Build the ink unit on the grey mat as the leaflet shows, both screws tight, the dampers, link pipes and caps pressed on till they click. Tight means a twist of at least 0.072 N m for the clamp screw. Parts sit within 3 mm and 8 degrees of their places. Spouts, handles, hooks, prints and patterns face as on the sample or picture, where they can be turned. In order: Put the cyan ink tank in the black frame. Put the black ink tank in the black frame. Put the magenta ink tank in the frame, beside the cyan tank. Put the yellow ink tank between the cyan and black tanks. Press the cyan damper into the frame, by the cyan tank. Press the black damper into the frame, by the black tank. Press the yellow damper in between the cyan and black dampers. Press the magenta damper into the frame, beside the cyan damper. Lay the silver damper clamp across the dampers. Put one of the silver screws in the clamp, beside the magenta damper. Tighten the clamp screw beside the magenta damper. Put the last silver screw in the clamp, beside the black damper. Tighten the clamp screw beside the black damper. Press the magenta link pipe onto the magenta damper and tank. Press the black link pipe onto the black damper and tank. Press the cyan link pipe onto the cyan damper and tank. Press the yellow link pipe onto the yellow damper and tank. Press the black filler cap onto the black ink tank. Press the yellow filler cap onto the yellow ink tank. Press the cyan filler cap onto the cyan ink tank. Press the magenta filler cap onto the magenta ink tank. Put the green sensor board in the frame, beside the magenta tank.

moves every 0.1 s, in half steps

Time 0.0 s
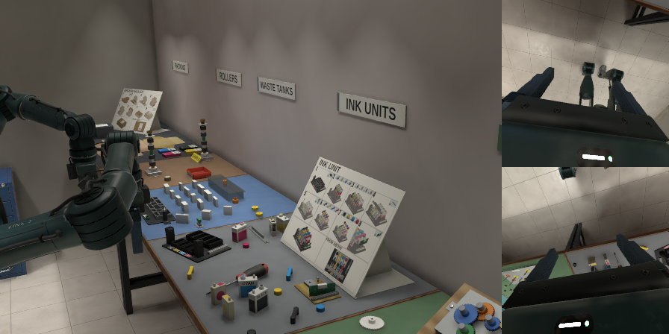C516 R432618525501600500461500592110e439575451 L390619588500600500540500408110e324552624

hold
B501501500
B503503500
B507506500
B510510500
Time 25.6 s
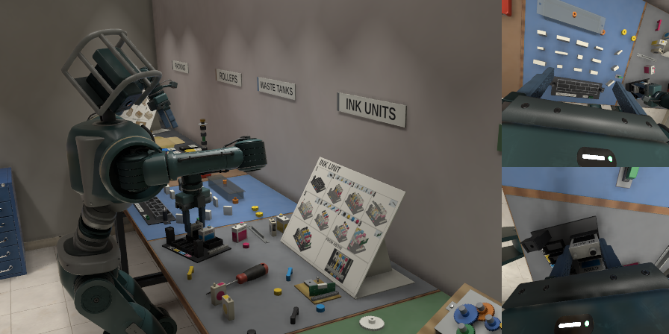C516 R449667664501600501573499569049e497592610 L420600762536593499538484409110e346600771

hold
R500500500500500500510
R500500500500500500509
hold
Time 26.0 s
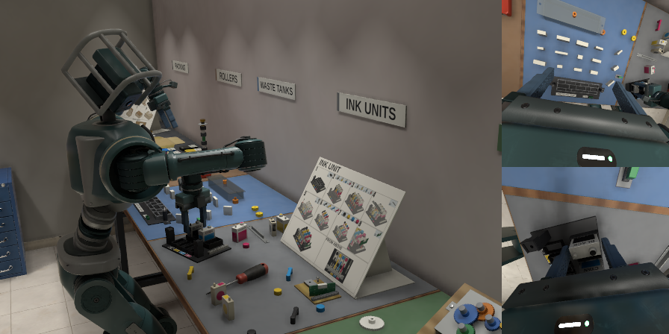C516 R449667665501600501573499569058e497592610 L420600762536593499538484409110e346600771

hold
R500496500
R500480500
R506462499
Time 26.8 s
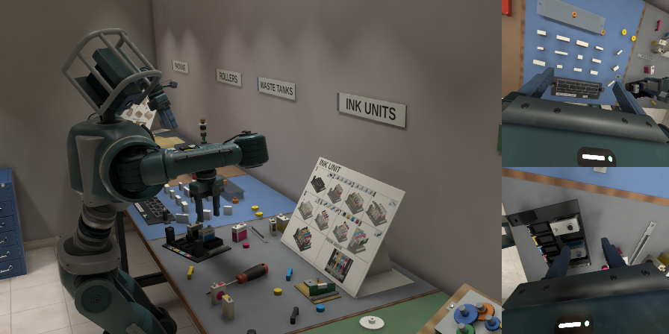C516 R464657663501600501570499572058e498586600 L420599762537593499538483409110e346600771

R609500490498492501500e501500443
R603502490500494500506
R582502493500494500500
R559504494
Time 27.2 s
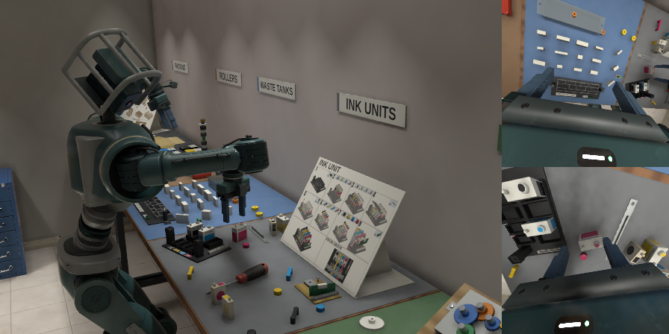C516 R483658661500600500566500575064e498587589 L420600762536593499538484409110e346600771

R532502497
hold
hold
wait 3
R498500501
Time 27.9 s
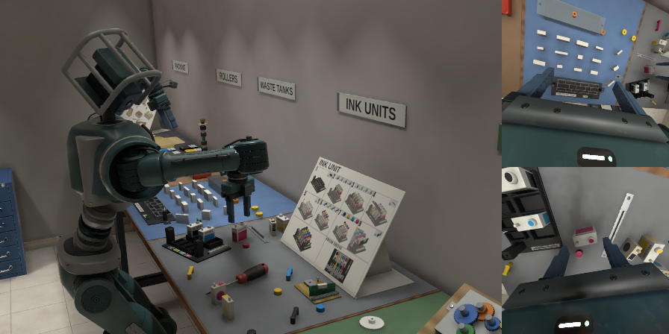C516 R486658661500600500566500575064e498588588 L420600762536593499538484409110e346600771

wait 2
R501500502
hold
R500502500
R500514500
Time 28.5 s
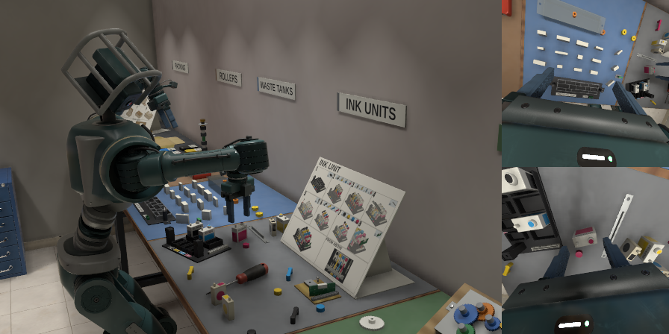C516 R486658661500600500566500575064e498588589 L420600762536593499538484409110e346600771

R500526500
R500536500
R500540500
R500534500
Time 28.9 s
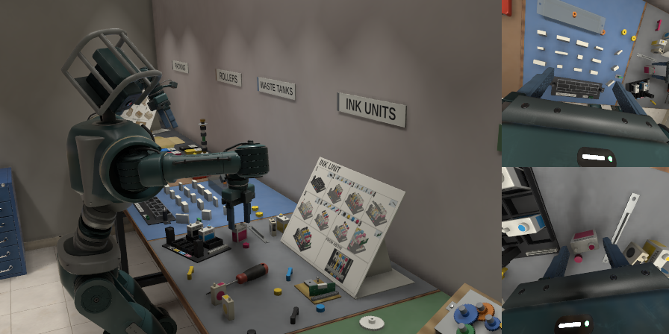C516 R486665661500600500566500575064e499591589 L420600762536593499538484409110e346600771

R500526500
R500514500
hold
hold
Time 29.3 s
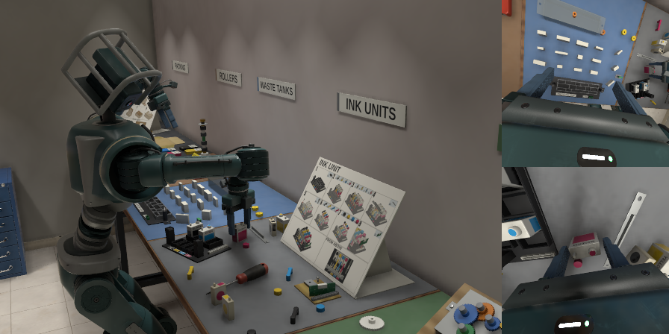C516 R486668661500600500566500575064e499593590 L420600762536593499538484409110e346600771

R500498500500498500473
hold
R500500500500500500500
hold
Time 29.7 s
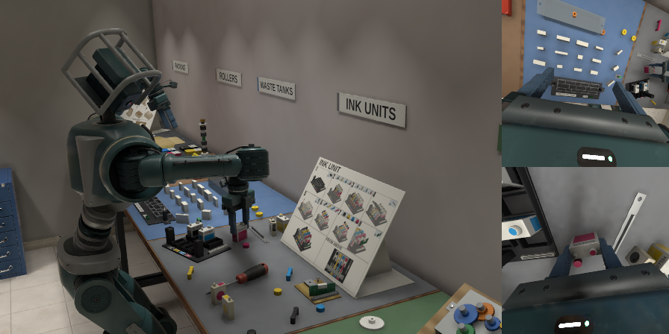C516 R486668661500600500566500575049e499593590 L420600762536593499538484409110e346600771

hold
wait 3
R494484496
R483466490500502500500
R462450477500506500500e497466477
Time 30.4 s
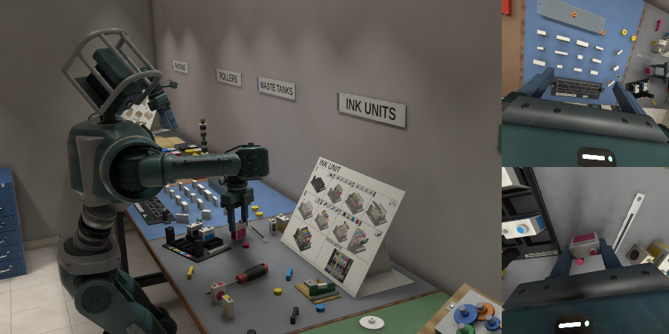C516 R484665660500600500566500575049e498592589 L420600762536593499538484409110e346600771

R441446465500508500500
R429446457500508500500
R428450455500508500500
R440460463498506501500
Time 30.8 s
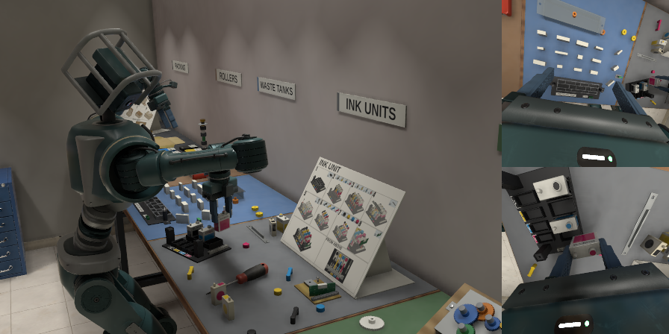C516 R471654652501600501571499571049e497585583 L420600762536593499538484409110e346600771

R457472475498504501500
R477486488
R494496496500502500500
hold
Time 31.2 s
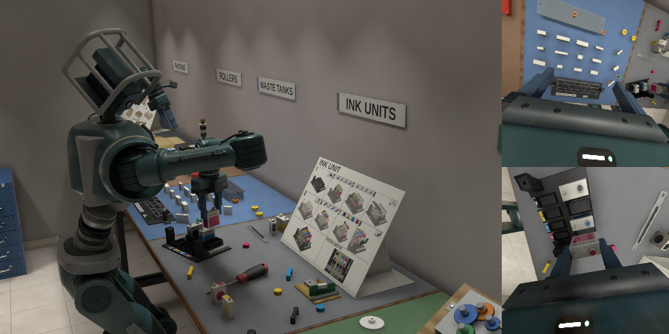C516 R465650648501600500572499569049e497582581 L420600762536593499538484409110e346600771

hold
R500516500
R499532498
R499544498e503520507
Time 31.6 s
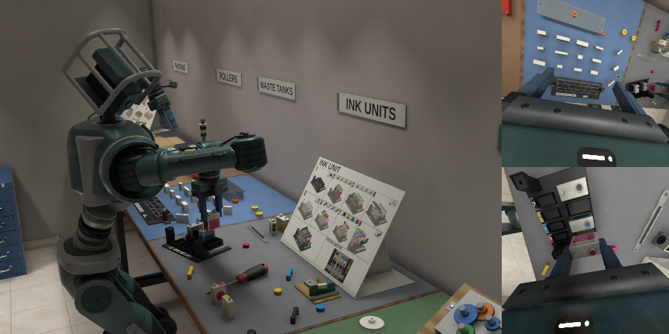C516 R465653648501600500572499569049e497584582 L420600762536593499538484409110e346600771

R500548500e504518509
R500542500
R500530500
R500524500
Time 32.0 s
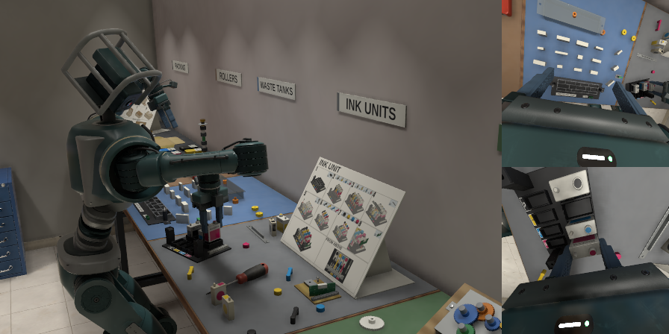C516 R465662648501600500572499569049e498588583 L420599762536593499539484409110e346600771

R500522500
R500520500
R500518500
R500512500
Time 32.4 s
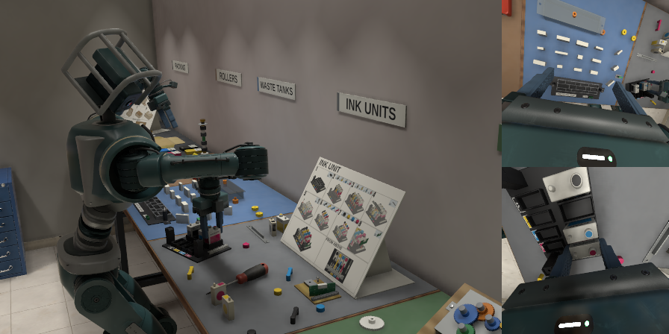C516 R465666648501600500572499569049e498591584 L420600762536593499538484409110e346600771

hold
hold
hold
hold
R500500500500500500510
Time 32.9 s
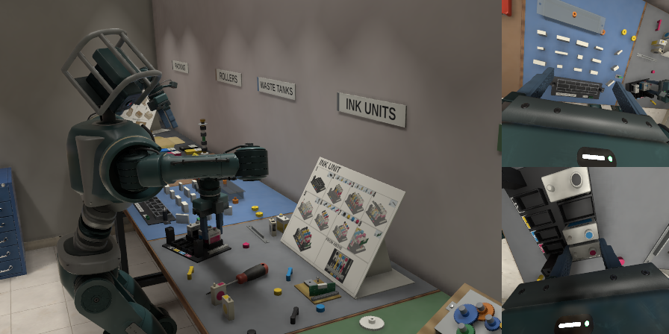C516 R465667648501600500572499569050e498591584 L420600762536593499538484409110e346600771

hold
hold
hold
R500490500
R500474500
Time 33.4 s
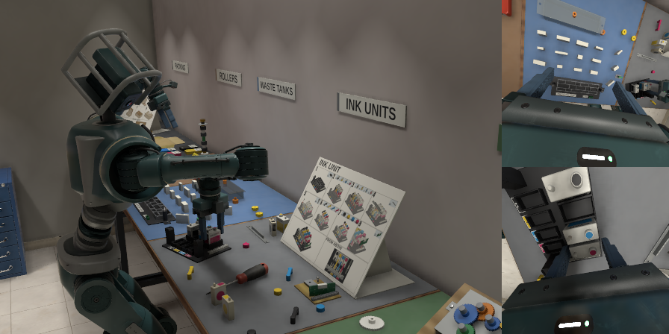C516 R465666648501600500572499569059e498591584 L420600762536593499538484409110e346600771

R513460505500492500500
R533454516500478500500
R556464528500462500500
R577482541501450502500
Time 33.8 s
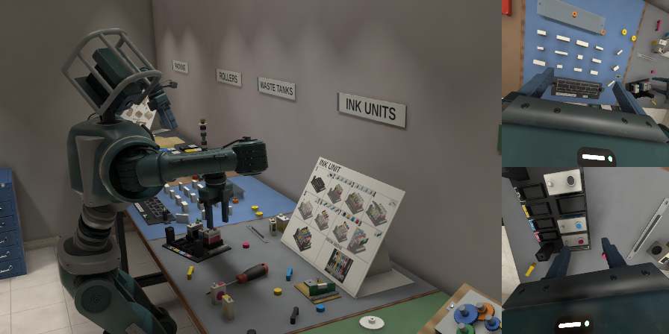C516 R471658651501600500561499579059e497586583 L420600762536593499538484409110e346600771

R590496546500442500500
R592502547500440500500e504504524
R592502545502440499505e503502532
R592502545502440499500
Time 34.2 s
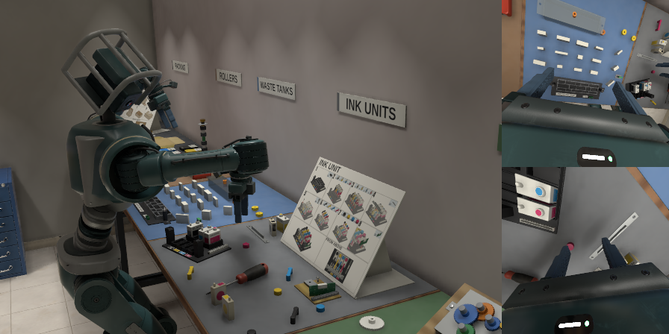C516 R490657661499600500523500597064e498587588 L420600762536593499539484409110e346600771

R592502547501440497500
R592502547501440497500
R590504546502440499500
R586502543502444499500
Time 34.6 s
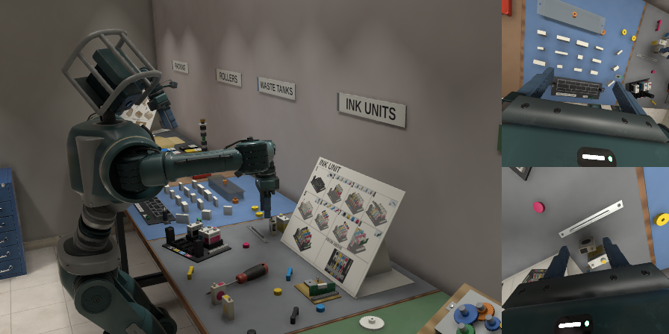C516 R510658671499600500480500598064e499590597 L420600762536593499539484409110e346600771

R572502536501452497500
R554502529499464498500
R534502518499476498500
hold
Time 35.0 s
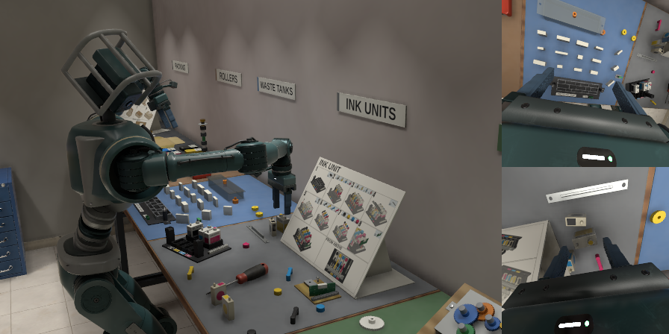C516 R522658677499600499454500589064e498593607 L420600762536593499539484409110e346600771

R504500500
hold
hold
hold
R497512499
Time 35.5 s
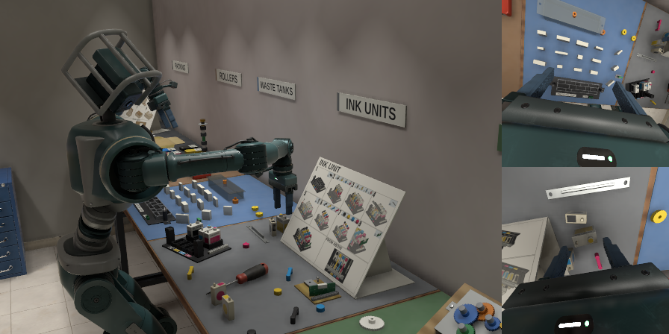C516 R522658677500600500453500588064e498593607 L420600762536593499538484409110e346600771

R497526499
R497538499
R499540498
R500534500
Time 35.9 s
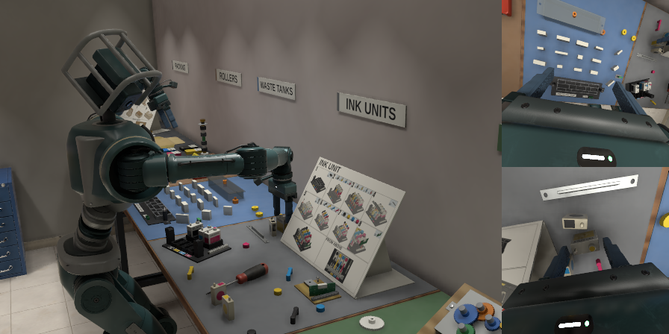C516 R522666677500600500453500588064e498596607 L420600762536593499538484409110e346600771

R500524500
hold
R500504500
hold
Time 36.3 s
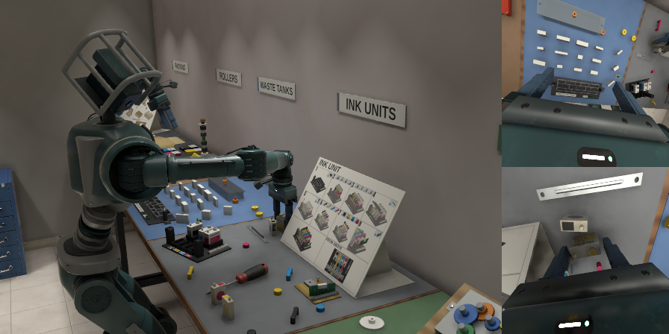C516 R522668677500600500453500588064e498598607 L420600762536593499538484409110e346600771

R500500500500500500473
hold
hold
hold
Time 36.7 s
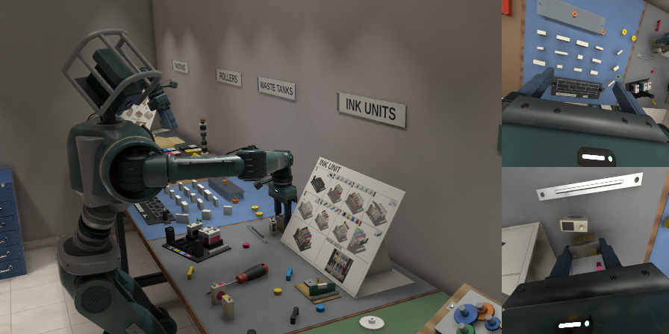C516 R522668677500600500453500588049e498598607 L420600762536593499538484409110e346600771

hold
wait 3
R500482500500504500500
R497460499500512500500
R490434498500524500500
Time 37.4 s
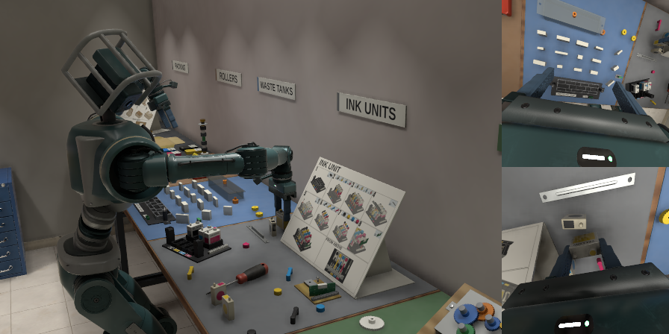C516 R521663677500600500458500591049e498596607 L420600762536593499538484409110e346600771

R480420494500536500500e501450482
R457422486500542500500e501448471
R434440478501546502500e500458461
R414466472501548502500e500470454
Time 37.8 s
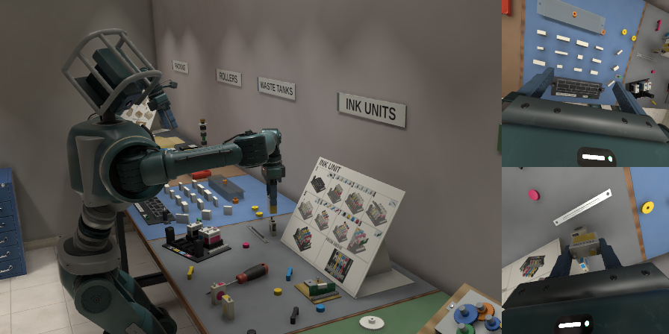C516 R511648673500600501489499599049e498586600 L420600762536593498538483409110e346600771

R404486470499548503500
R398500470498546501500
R397500473498546501500
R395500474501548502500
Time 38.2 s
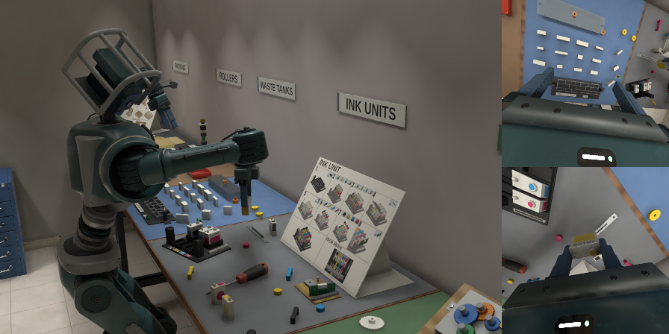C516 R489647667501600500523500597049e498582593 L420600762536593499538484409110e346600771

R397500475501548502500
R397502475498548501500e496480506
R398502476498548501500
R401502478498546501500
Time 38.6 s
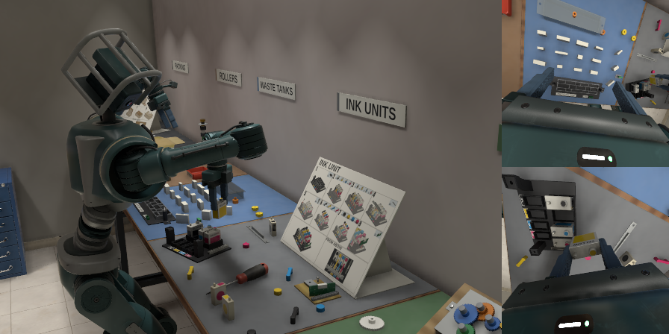C516 R468648662501600500555499584049e497579594 L420600762536593499538484409110e346600771

R411506480501542502500
R433512486501534502500
R456516489500524500500
R478512494498514501500
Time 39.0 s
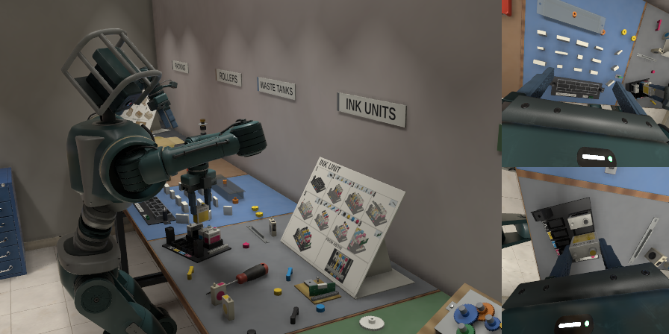C516 R455650659501600500572499570049e497578599 L420600762536593499538484409110e346600771

hold
hold
hold
hold
R500514500
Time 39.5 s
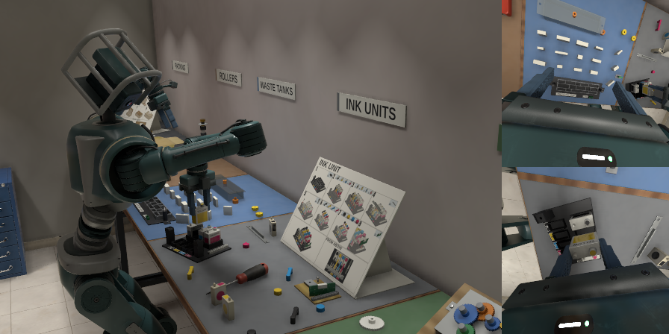C516 R455650659501600500572499569049e497578599 L420600762536593499538484409110e346600771

R498530501502498499500
R498544501e504518509
R500548500
R500542500
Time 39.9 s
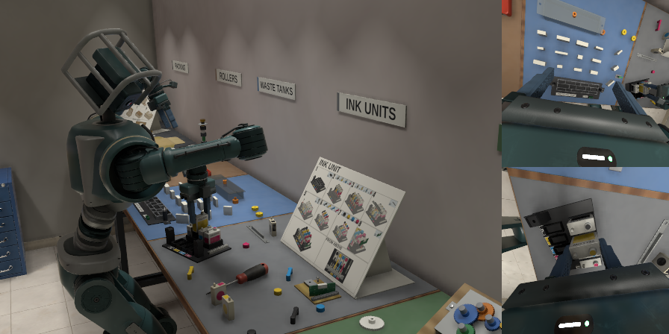C516 R454659659501600501572499570049e497582601 L420600762536593499538484409110e346600771

R500530500
R500522500
R500520500
R500520500
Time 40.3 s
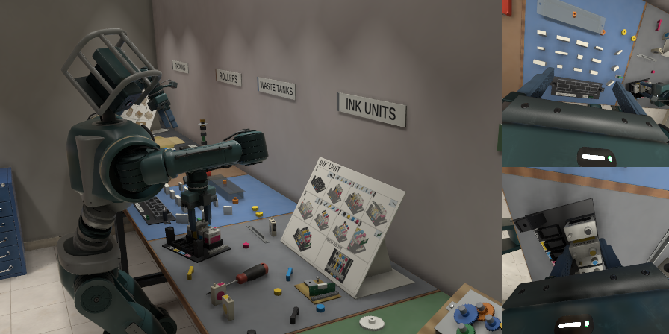C516 R454664659501600501572499570049e498586603 L420600762536593499538484409110e346600771

R500520500
R500512500
hold
hold
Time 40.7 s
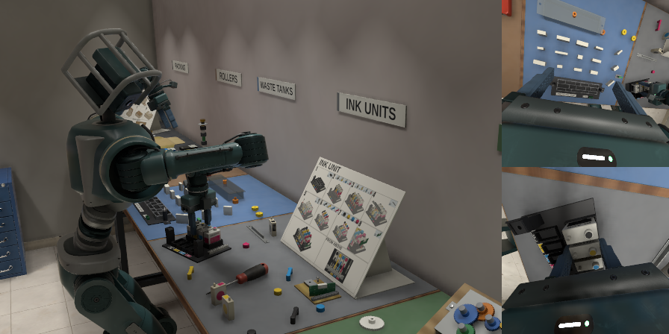C516 R454667659501600501572499570049e498587603 L420600762536593499538484409110e346600771

R500500500500500500510
hold
hold
hold
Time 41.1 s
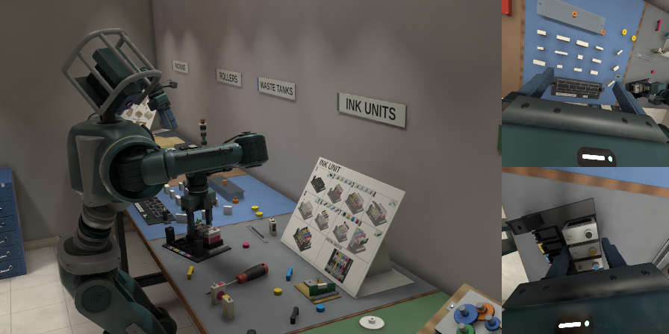C516 R454667659501600501572499570059e498587603 L420600762536593499538484409110e346600771

R500490500
R500472500
R512458503500502500500
R533450505497506499500
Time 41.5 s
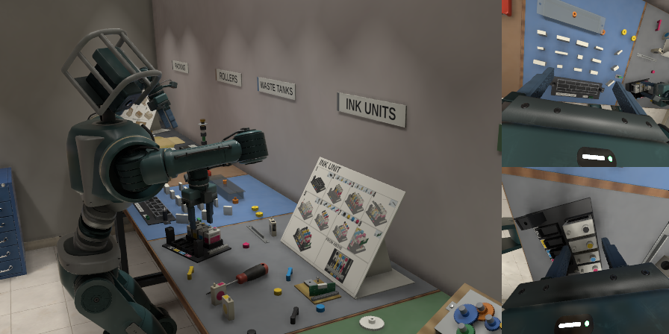C516 R456661660501600500573499569059e498584601 L420600762536593499538484409110e346600771

R560456509497508497500
R586474513496512495500
R600490515494512496500e498488481
R605498516494512496500
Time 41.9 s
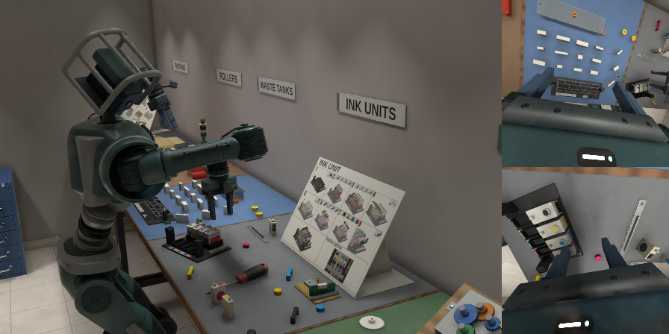C516 R475655662503600496578500563059e497581596 L420600762536593499538484409110e346600771

R603500516494512496493
R604500514493514494500
R606500513495514493500
R604502514496512495500
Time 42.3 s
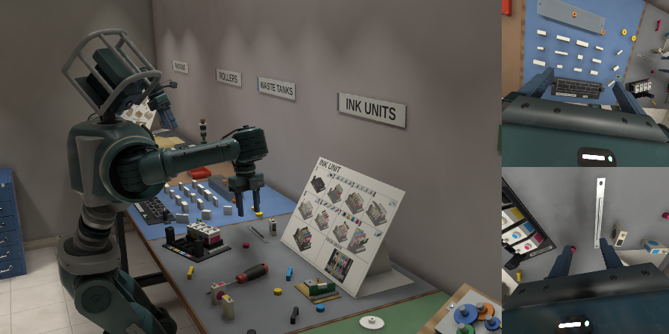C516 R497655665506599492584500555052e497582596 L420600762536593499539484409110e346600771

R602502515494512496500
R603500516493512494500
R603500516493512494500
R605502516494512496500
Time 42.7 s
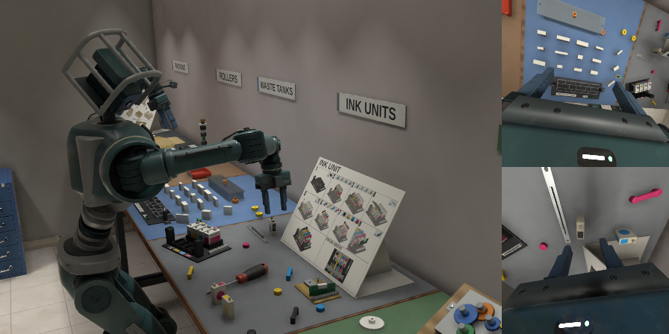C516 R519655668507599486588500547052e497585603 L420600762536593499539484409110e346600771

R602504515496512495500
R596506515496512495500
R580508513496510495500
R557514510496506495500
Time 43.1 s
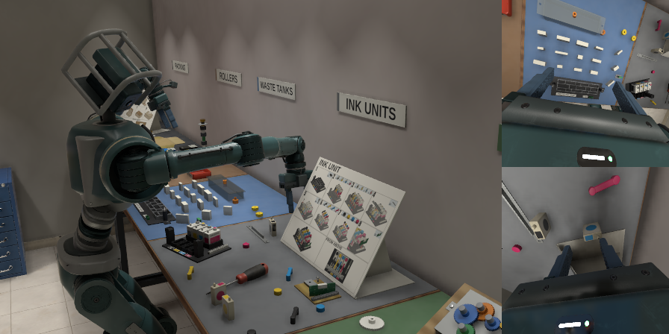C516 R537657671507598482592500539052e496590615 L420600762536593499539484409110e346600771

R533514505497504497500
hold
hold
hold
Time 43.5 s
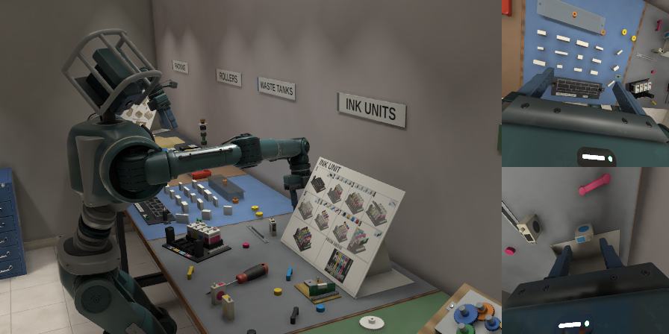C516 R540658671508598481592500538052e494592620 L420600762536593499538484409110e346600771

hold
R501514502
R501526502
R500538500
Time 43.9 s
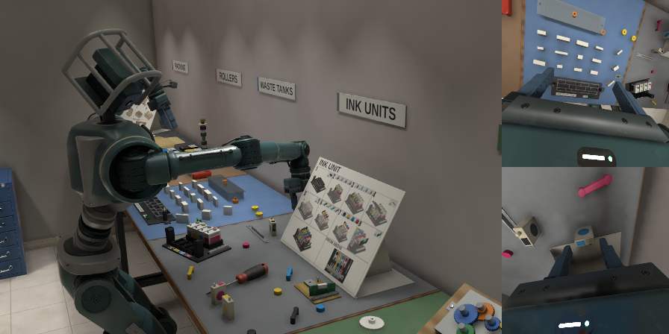C516 R540662671508598481592500538052e494594620 L420600762536593499538484409110e346600771

R500540500
R500534500
R500524500
R500512500
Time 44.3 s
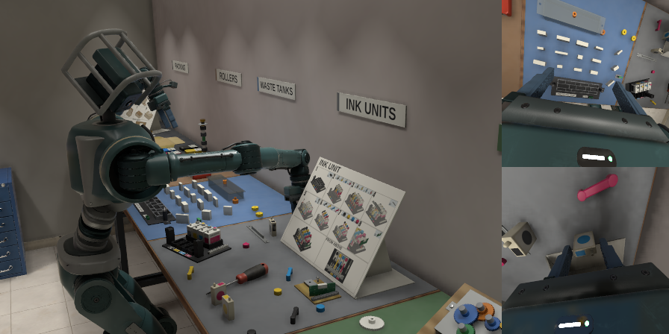C516 R540668671508598481592500538052e494598621 L420600762536593499538484409110e346600771

hold
R500500500
R500500500500500500473
hold
hold
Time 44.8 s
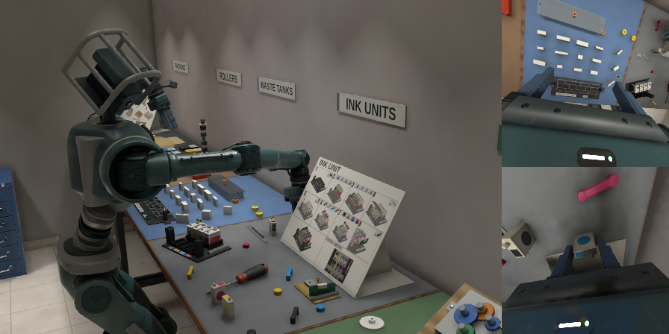C516 R540668671508598481592500538041e494598621 L420600762536593499538484409110e346600771

hold
hold
hold
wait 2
R496486500
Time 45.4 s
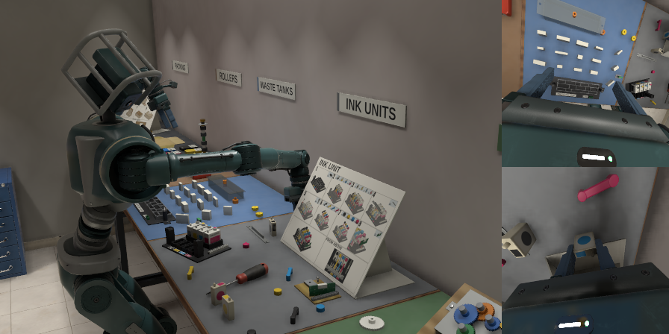C516 R540668671508598481592500538037e494598621 L420600762536593499538484409110e346600771

R487470499500498500500
R465458495500494500500e510454467
R444454492500492500500e512450453
R428452490500490500500e509450446
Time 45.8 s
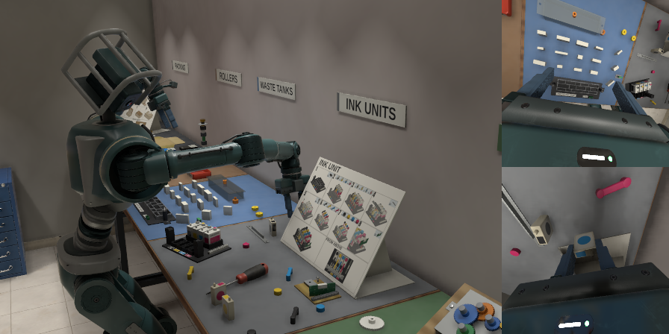C516 R531659670510598481590499543037e496590615 L420600762536593499538483409110e346600771

R419452489501490502500
R416454488499488503500
R415454489499488503500
R419456489499490503500
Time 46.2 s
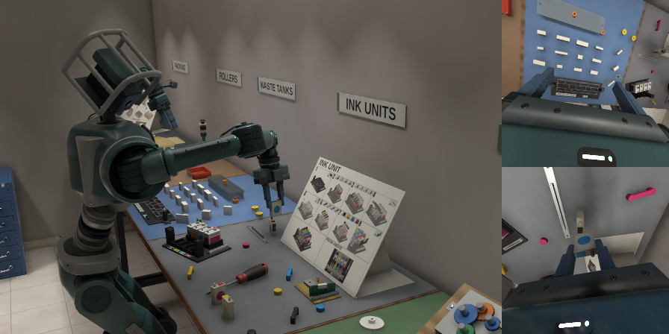C516 R514650668511598483586499551037e496581606 L420600762536593498538484409110e346600771

R428460490500490500500
R444468492500492500500
R461478495
R480490498499498503500
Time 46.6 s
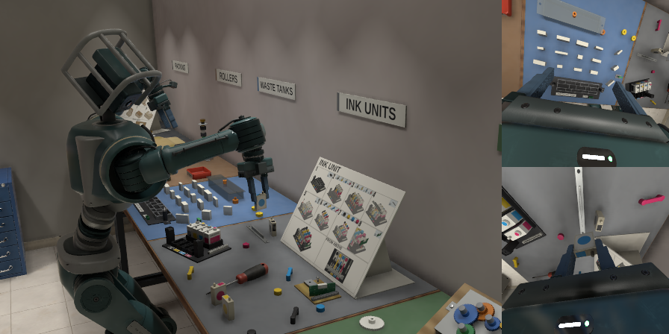C516 R503644666512598483584499554037e496576602 L420600762536593499538484409110e346600771

hold
hold
R500500500
hold
B492497500
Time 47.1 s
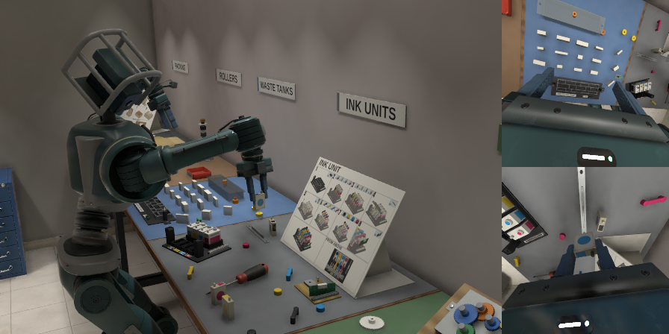C516 R503644666511598483584500555037e496576602 L420600762536593499538484409110e346600771

B477491500
B463485499
B455481499
B455481499
